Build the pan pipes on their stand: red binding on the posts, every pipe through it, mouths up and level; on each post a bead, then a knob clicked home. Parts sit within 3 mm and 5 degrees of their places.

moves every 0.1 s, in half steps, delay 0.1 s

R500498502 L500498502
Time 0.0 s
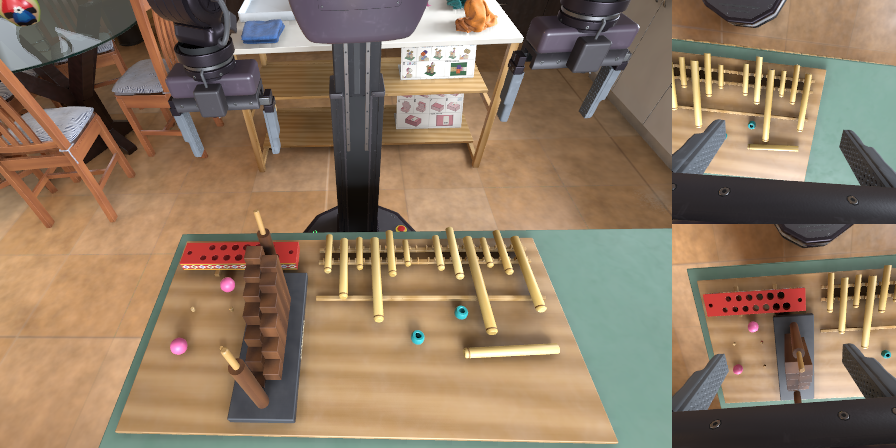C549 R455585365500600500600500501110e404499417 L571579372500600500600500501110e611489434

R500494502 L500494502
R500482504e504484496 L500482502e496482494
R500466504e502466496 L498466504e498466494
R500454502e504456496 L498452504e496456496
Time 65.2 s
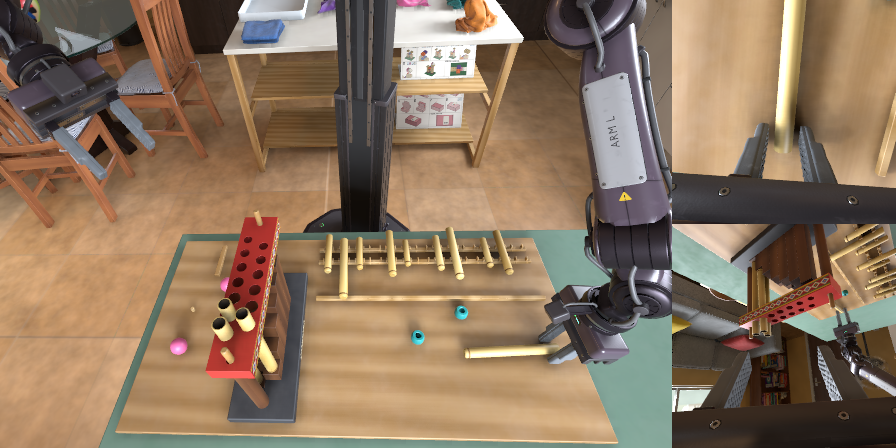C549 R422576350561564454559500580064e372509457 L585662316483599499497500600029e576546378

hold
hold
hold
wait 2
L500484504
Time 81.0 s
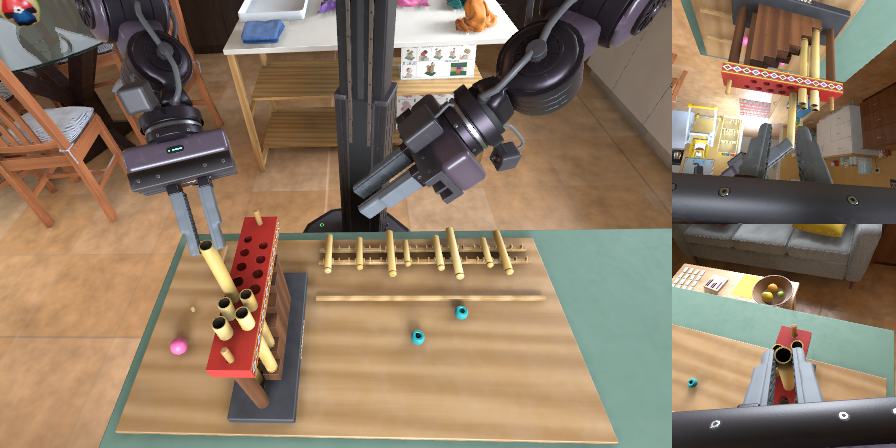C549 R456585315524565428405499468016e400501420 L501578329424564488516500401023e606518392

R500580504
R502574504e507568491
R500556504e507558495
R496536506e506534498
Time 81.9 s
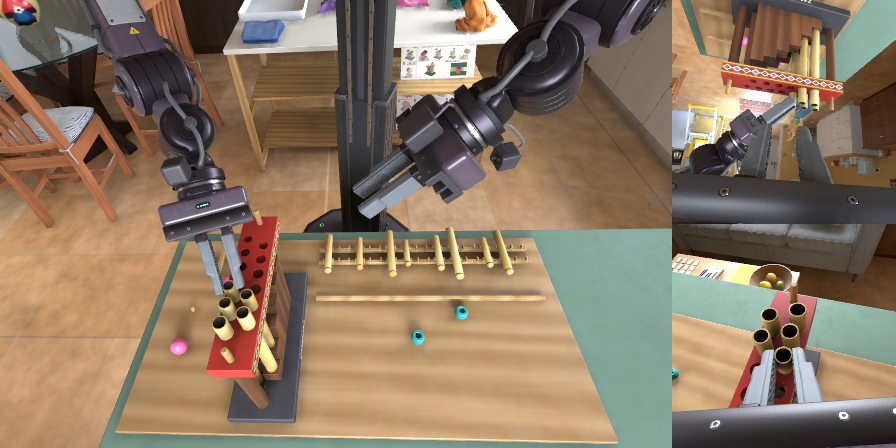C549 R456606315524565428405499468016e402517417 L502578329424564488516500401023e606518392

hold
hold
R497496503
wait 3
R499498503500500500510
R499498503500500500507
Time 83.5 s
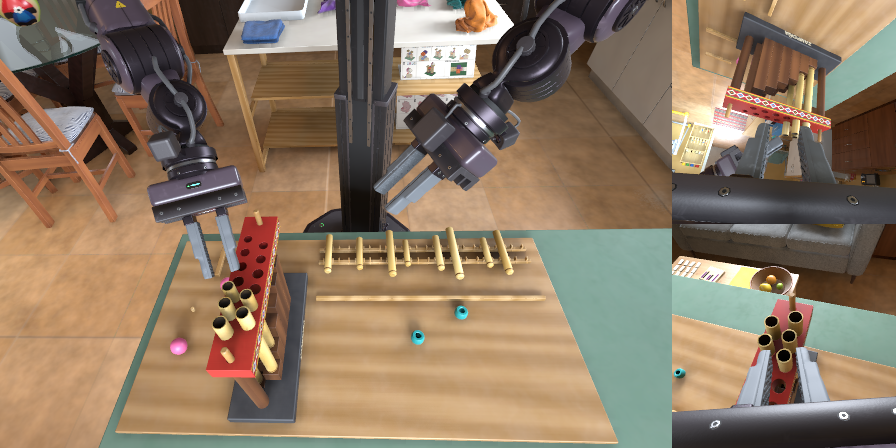C549 R454595320525563427406500467023e395510422 L514589341438575477544509410027e614516404

R456456580476480484500e410510590 L576570581516448482500
R439482596469474478500 L571572580513448486500
R429506604465472478500 L570574577510450487500
R429516604463474479500e439582628 L573578573507450486500
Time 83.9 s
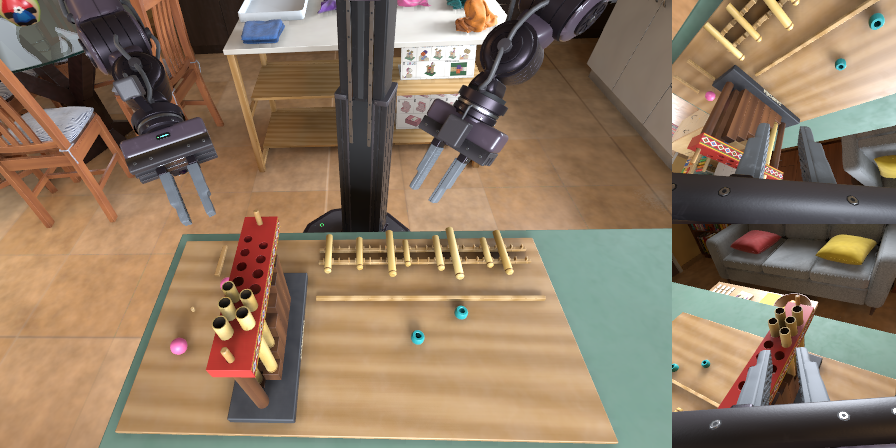C549 R442590340546542422413503451023e376515445 L531605359459584464576510436027e619513416

R436524599466478482500e461580612 L574584571506448489500
R440522589470482485500e482556584 L569586570502446490500
R459516567478486490500e491534556 L565594566501446491500
R473510544490492496500e497520534 L560600559498446490500
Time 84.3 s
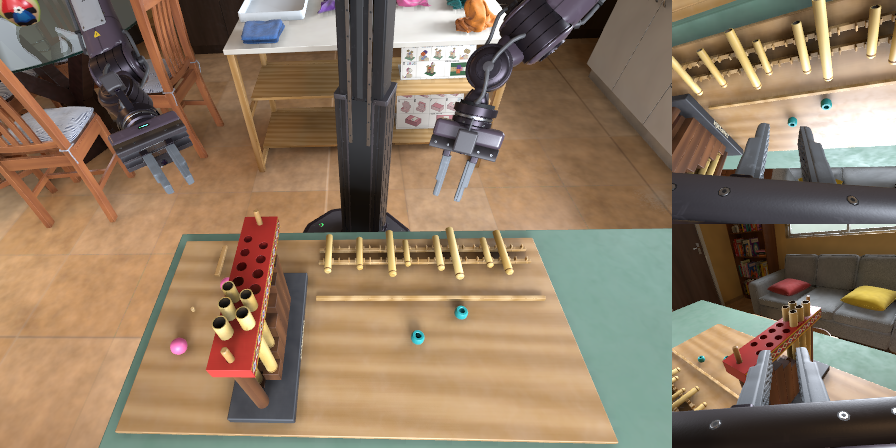C549 R430594359560520422421500439023e370527465 L546624374482587455596505472027e619514415

R485504522e498506516 L551602548496452491500
R495502509499500498500 L533596532496468495500
L516574517496484500500
L506544508497494499500
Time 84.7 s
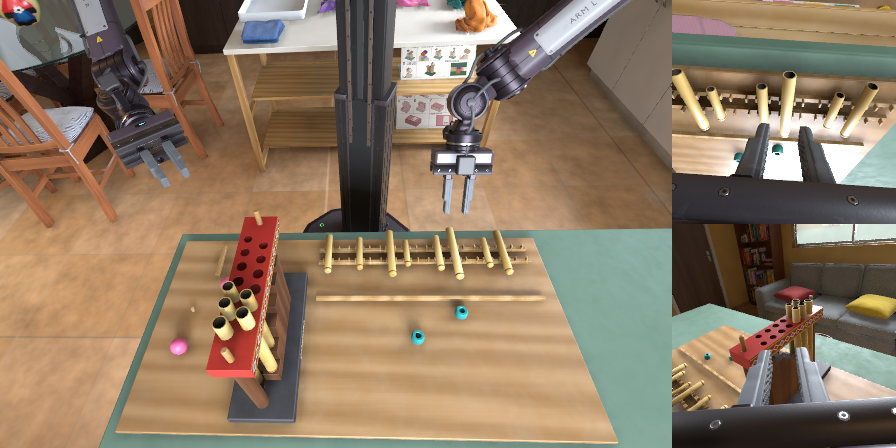C549 R428595361561518423421500438023e370528468 L554645381498587450600500497027e612530403

L502520504
hold
hold
L498498501
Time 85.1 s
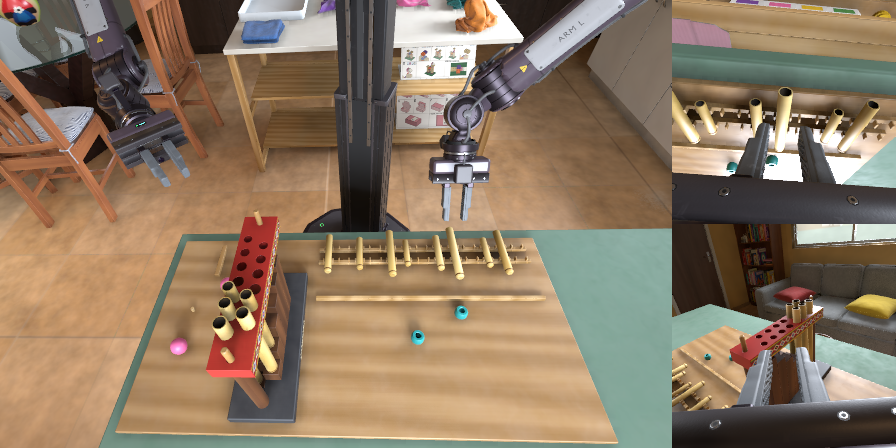C549 R428594361561518423421500438023e370528468 L554648382499587450600499498027e610532402

hold
hold
hold
R503498501
hold
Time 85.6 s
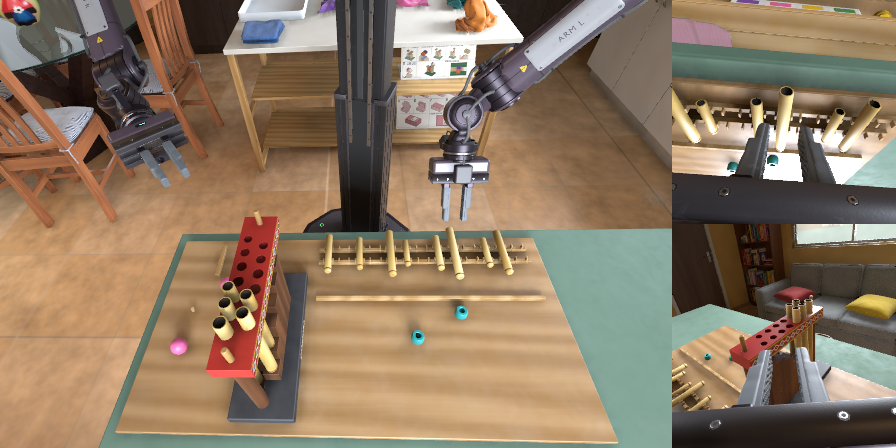C549 R428594361561518423421500438023e370528468 L554648381499587450600500498027e610532402

hold
hold
L501516502501498502500
L502536499499498503500
L500544500
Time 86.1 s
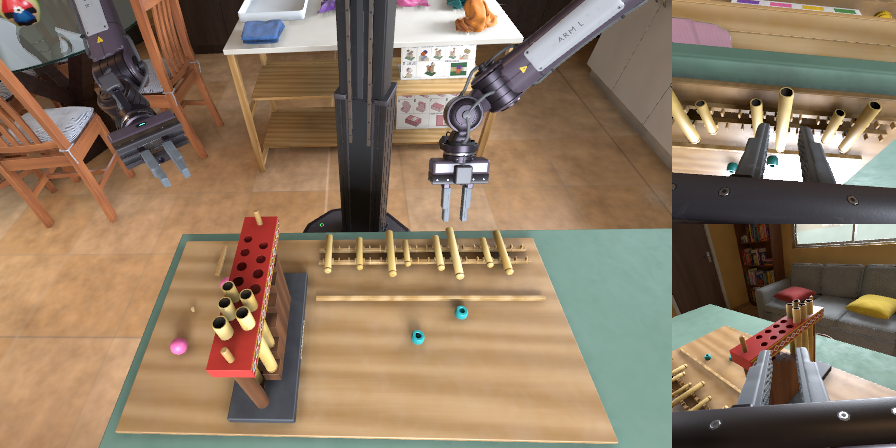C549 R428594361561518423421500438023e370528468 L554649381499587450600500498027e610533402

R501500502 L501542502
L501532502
L501520502
hold
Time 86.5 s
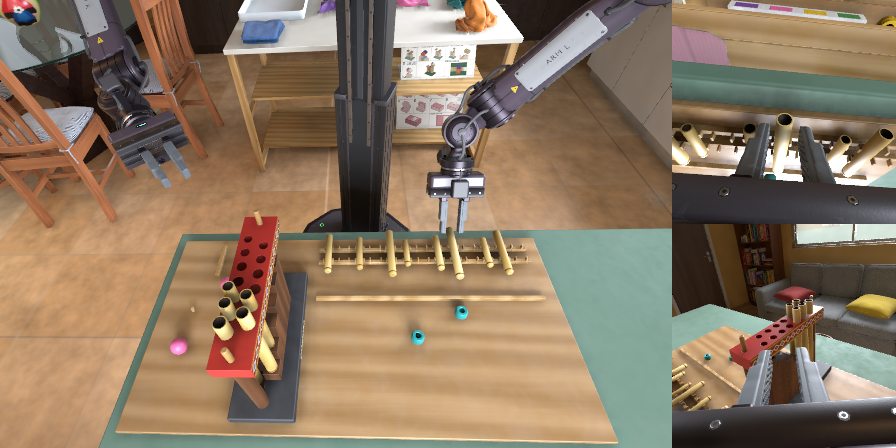C549 R428595361561518423421500438023e370528467 L554659381499586450600501498027e606540400

L499500503
L499500503500500500473
hold
L501498502
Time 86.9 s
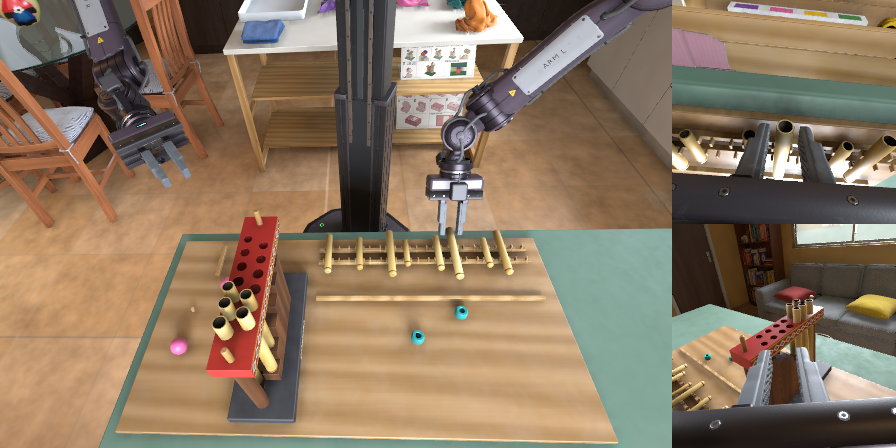C549 R428595361561518423421500438023e370528467 L554660381499587450600501498026e605540399

hold
hold
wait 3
L501486502
L498466501
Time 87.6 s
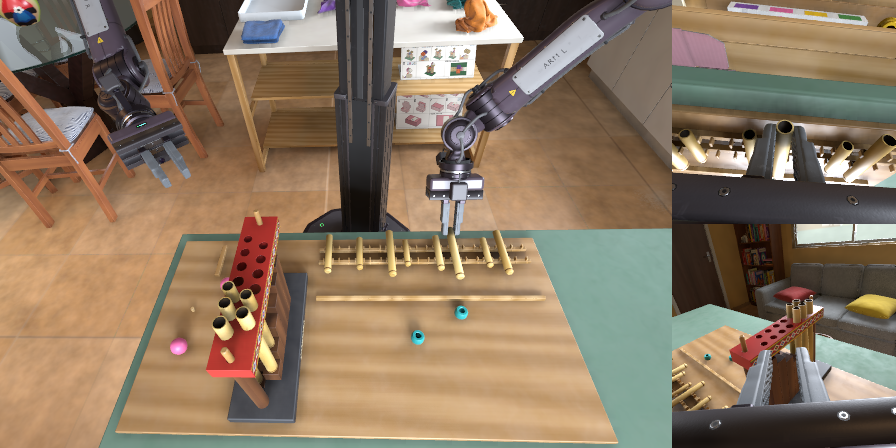C549 R428595361561518423421500438023e370528467 L554659381499587450600501498015e606540400

L489432489498510496500
L476404475496522491500
L458396457492538482500
L441402443488554472500
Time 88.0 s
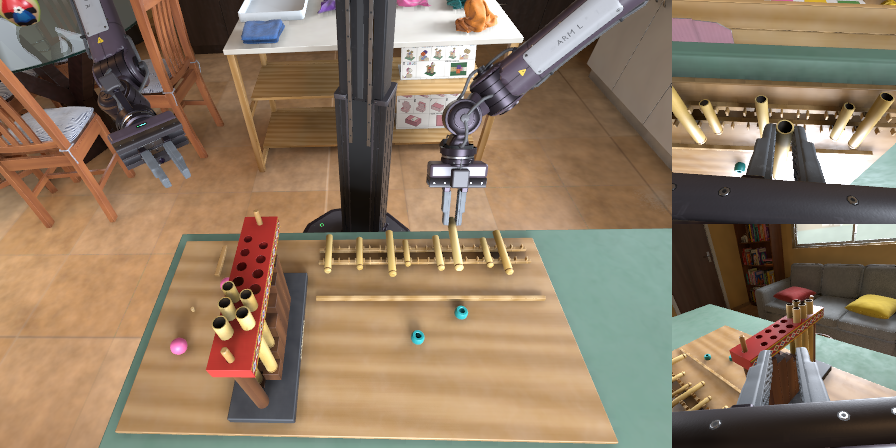C549 R428595361561518423421500438023e370528467 L550643377497586449599495487015e612529403

L430408434485564465500
L427414431484568461500e491484480
L422418429484568461500e481490465
L420420430483566460500
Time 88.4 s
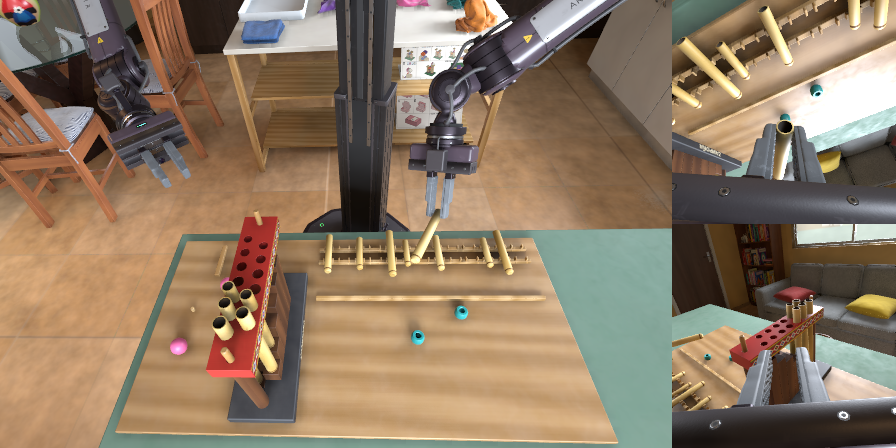C549 R428595361561518423421500438023e370528467 L536625364493582442581471449015e612525402

L421422432482564458500
L419424432480562458500
L417426433479562457500
L413426435478562453500
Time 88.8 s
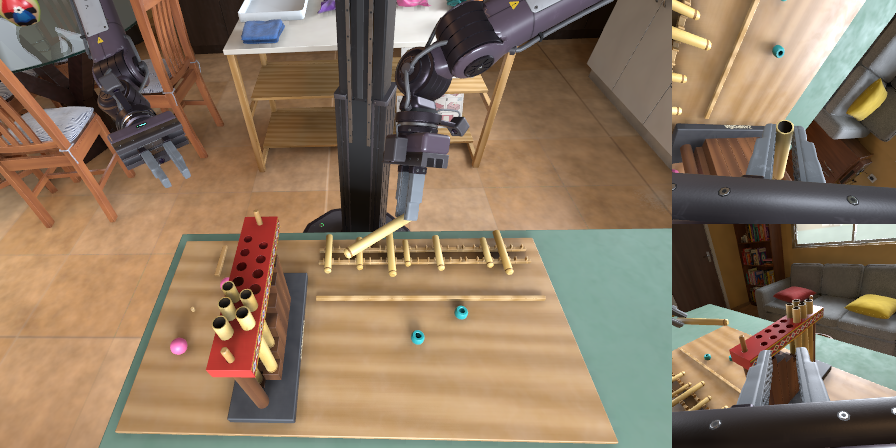C549 R428595361561518423421500438023e370528467 L516606346486575435528440425015e600526387

L412428437477560451500e417492429
L411428440474560450500e416476436
L414430446474560448500
R502498504 L417434453473560446500
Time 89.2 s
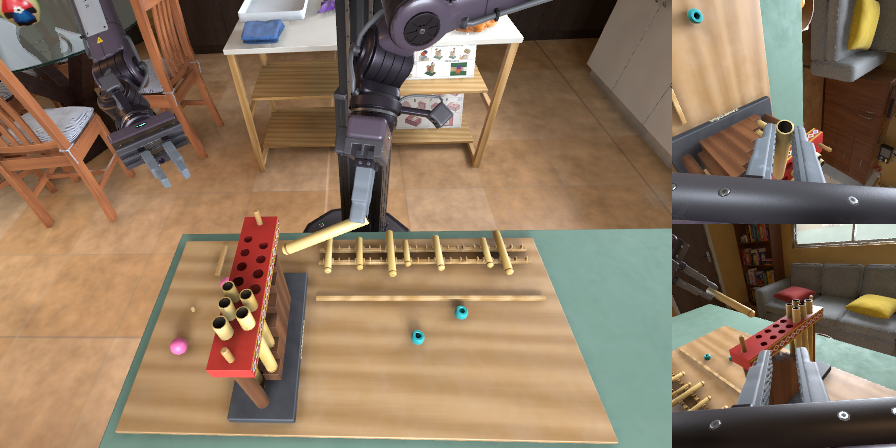C549 R428595361561518423421500438023e370528468 L496590331482568429469428438015e582522373

L423440461470560445500
L429444467468558446500
L434450472468556444500
L440458478467554442500e445454484
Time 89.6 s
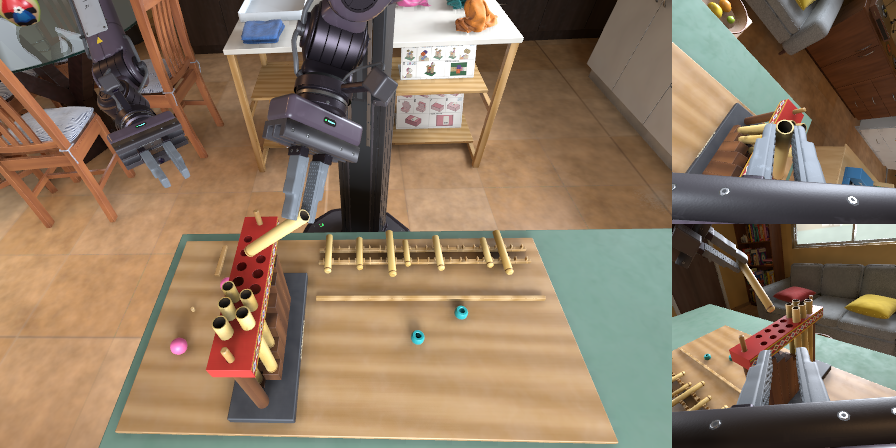C549 R428595361561518423421500438023e370528468 L479577322476561424421443479015e569514367

L448466485467552442500e449450487
L453472492467550442500e454454494
L464486496470542450500e459464496
L473498498476530460500e462476499
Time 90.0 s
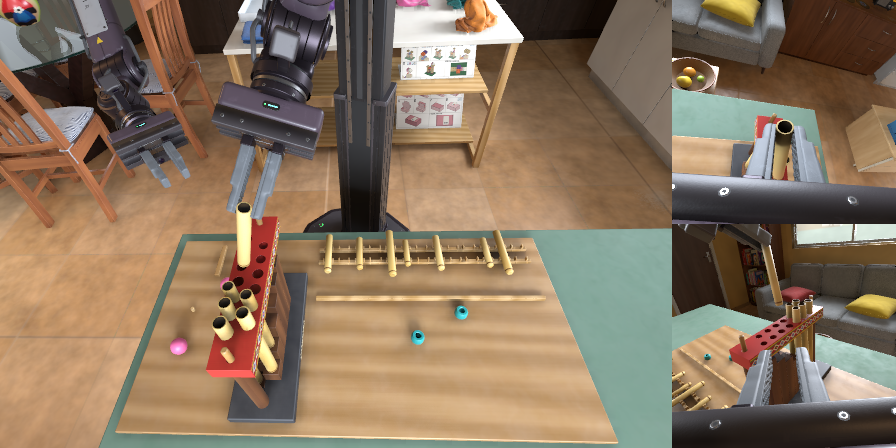C549 R428595361561518423421500438023e370528468 L467570319471553420404483524015e559504366

L486508502486518478500e472488497
L497510503
L503508503499502498500
L505502502500500500500
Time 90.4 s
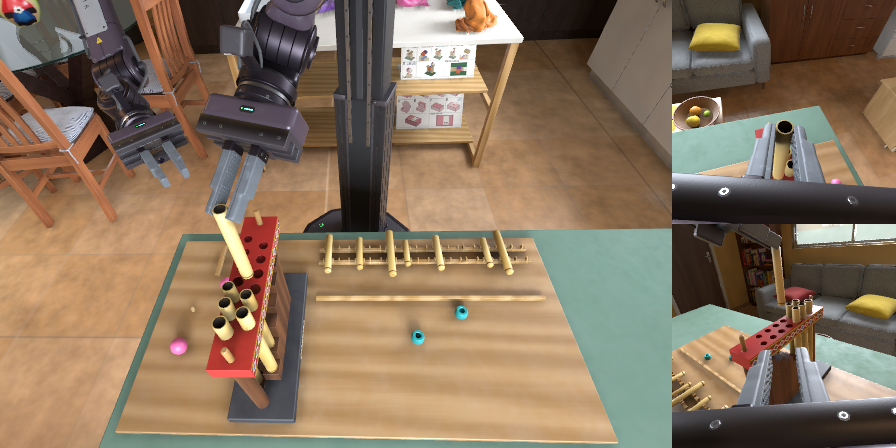C549 R428595361561518423421500438023e370528468 L464572319469550419406500535015e556502366

hold
hold
hold
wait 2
L505498502
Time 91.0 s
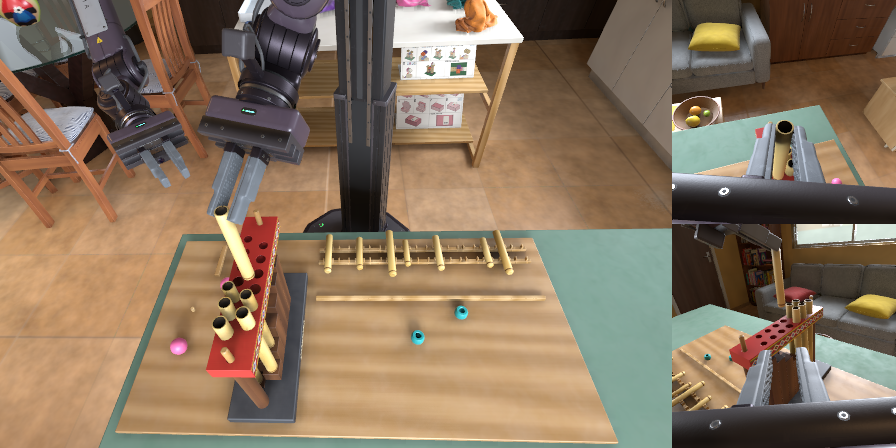C549 R428595361561518423421500438023e370528468 L464572319469550419406500535015e556503366

hold
hold
hold
L501514502
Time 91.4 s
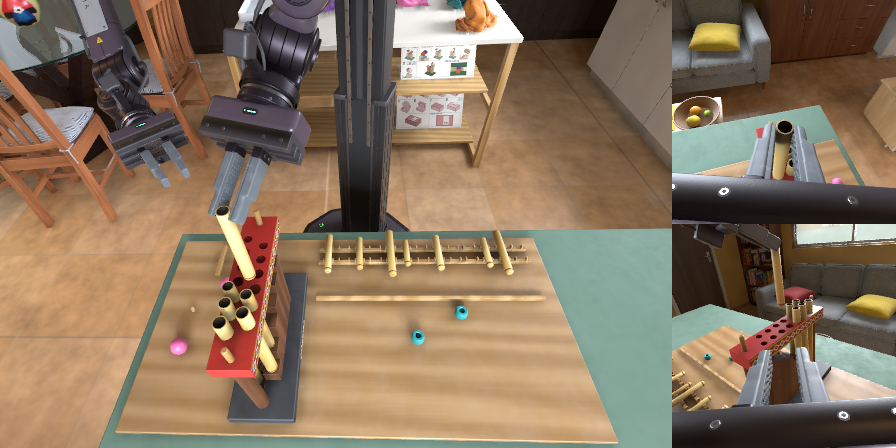C549 R428595361561518423421500438023e370528468 L464572319469550419406499535015e556502366

L498528501
L500532500
L503530501
L503528503
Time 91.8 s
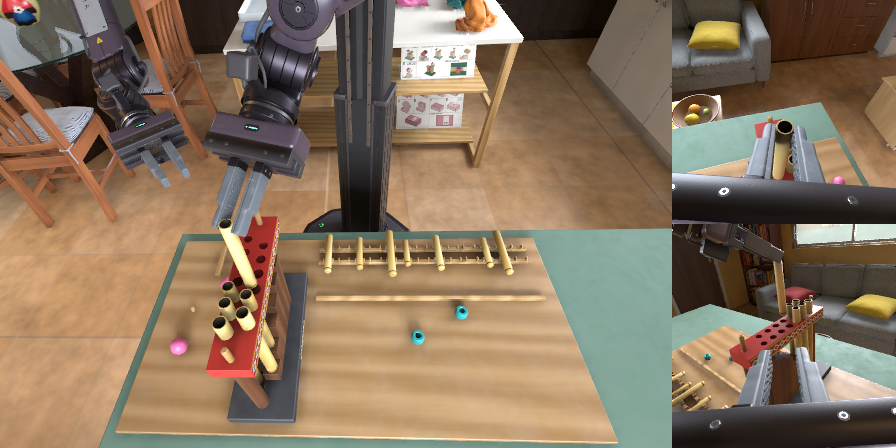C549 R428595361561518423421500438023e370528468 L463579319469550419406500535015e554505365

L503528503
L503542503
L503562503
L503582501
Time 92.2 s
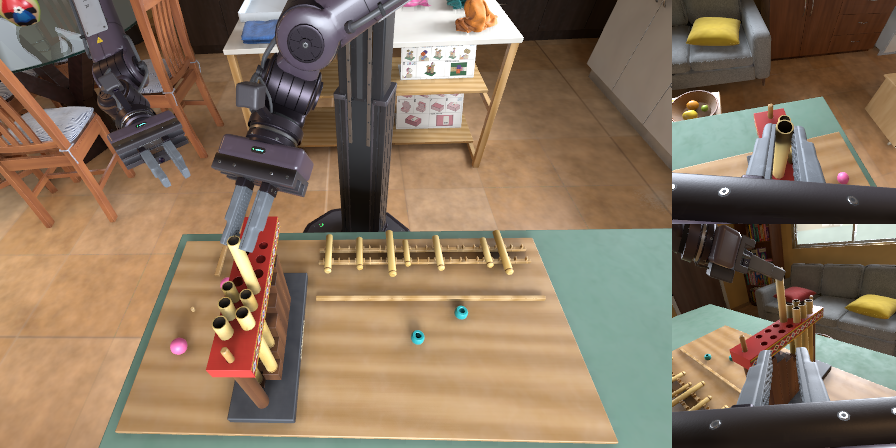C549 R428595361561518423421500438023e370528468 L464587319469550419406500535015e552507365

L503590501e455528495
L503574503
L503546503
L503522503
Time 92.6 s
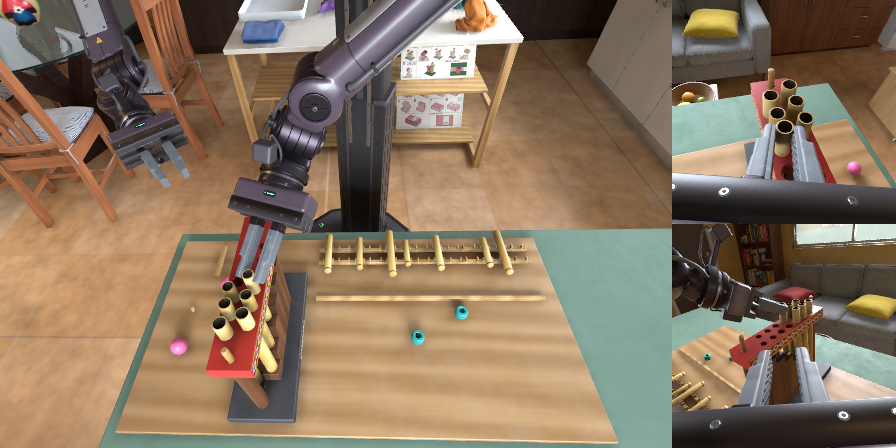C549 R428595361561518423421500438023e370528467 L463605319469550419406500535015e544514364

hold
hold
hold
L503500501501500497510
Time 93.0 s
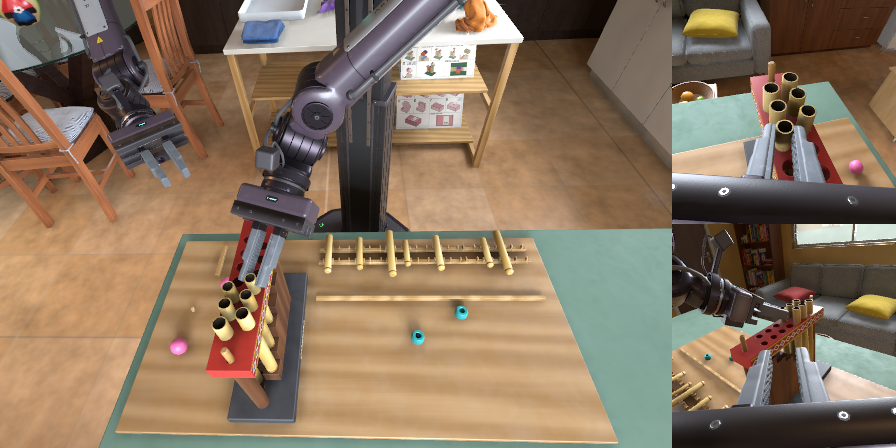C549 R428595361561518423421500438023e370528467 L464606319469549419406500535015e543514364

L503500501502500499507
L503500501500500500500
hold
hold
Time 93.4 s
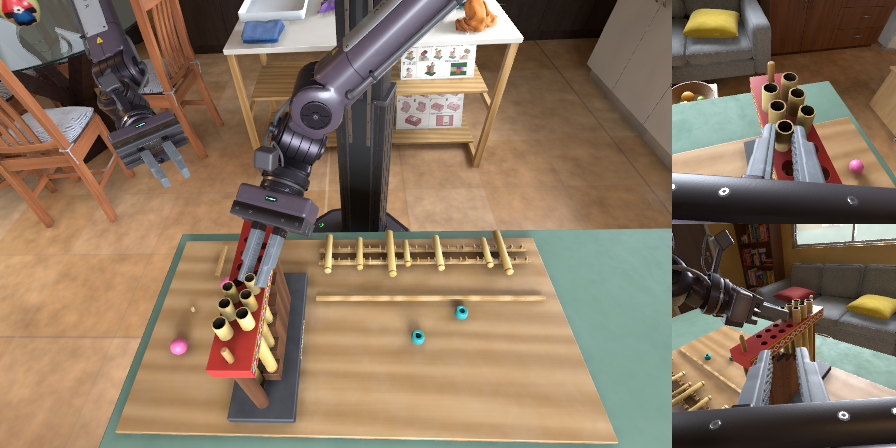C549 R428595361561518423421500438023e370528467 L463606319469549419406500535015e543514364

hold
L503496503
L505486507
L507474510
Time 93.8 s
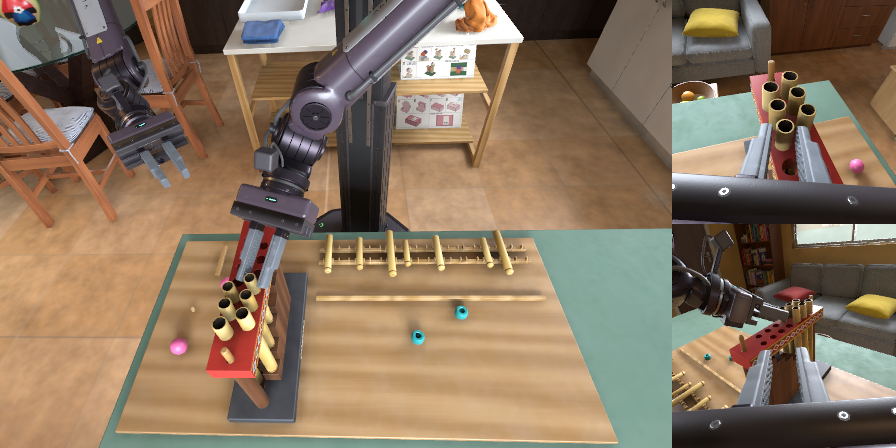C549 R428595361561518423421500438023e370528467 L464606319470550419406500535022e543514364

L510456518
L516446528502500499505
L532456545508496499500
L552476565514492498500
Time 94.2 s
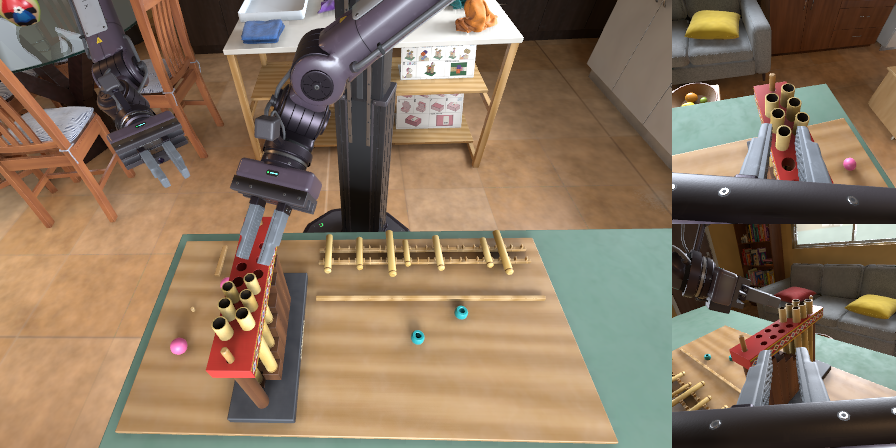C549 R428595361561518423421500438023e370528468 L466596324470551419406500535022e549511364

L574508582519488498500e558538508
L587538591523486497500e552552510
L589556592524486496500e546556515
L589566590522486495500
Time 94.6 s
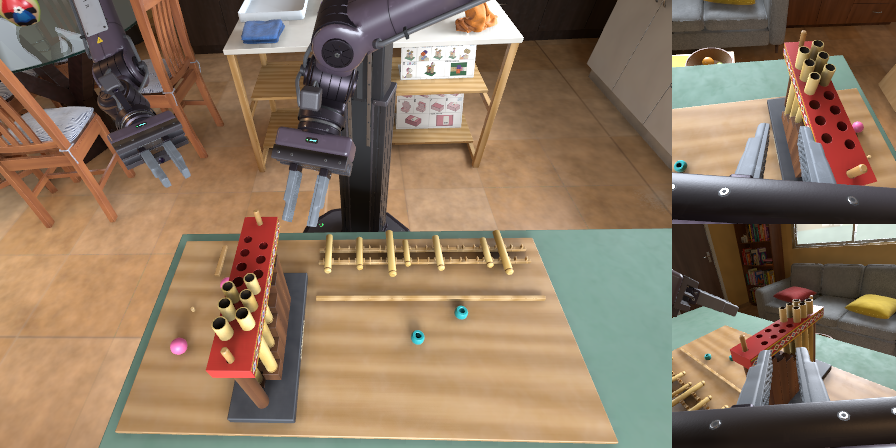C549 R428595361561518423421500438023e370528468 L484602344479565427403497525027e565521367

L587574587520486496500
L586578585520486496500
L584582584520486496500
L580586581520486496500
